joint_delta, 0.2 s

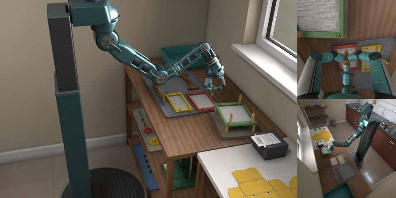R joints -3 42 82 -23 -91 -149, 627 -17 149, -1 0 -100, -81 58 1, 8, tips 0 -12 135, 10 6 136, -11 7 136. Torso joints 618. Base. Camera -92 -1473 1056, 21 83 -52, 97 -24 0

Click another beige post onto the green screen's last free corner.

R534533430508545497498t500517485i476486475m524486475 B500500500
